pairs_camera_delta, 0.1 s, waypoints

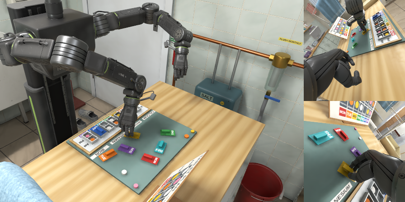R -84 126 992, -4 77 63, -24 61 -76, 10, tips 13 26 104, 20 48 106, 5 49 105, -8 34 55, -18 33 50. L 114 -106 1168, -5 83 56, 12 -55 82, 10, tips 15 -24 91, 15 -55 92, 5 -36 62, -8 -34 55, -18 -33 50. Base. Camera 699, 5 -82 -57

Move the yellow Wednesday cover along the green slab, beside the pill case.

R: position x=+1 y=+0 z=+0 rotation rx=-0.2 ry=+0.0 rz=+0.0 grip=-1 thumb thumb_x=+0 thumb_y=-2 thumb_z=+0 index index_x=+0 index_y=+0 index_z=-1 middle middle_x=+0 middle_y=-4 middle_z=+0 ring ring_x=+0 ring_y=+0 ring_z=+0 little little_x=+1 little_y=+0 little_z=-1 | L: position x=+0 y=+0 z=+0 grip=+1 thumb thumb_x=+0 thumb_y=+0 thumb_z=+0 index index_x=+0 index_y=+1 index_z=+0 middle middle_x=+0 middle_y=+0 middle_z=+0 ring ring_x=+0 ring_y=+0 ring_z=+0 little little_x=+0 little_y=+0 little_z=-1 | base forward=+0 left=+0 turn_left=+0.0
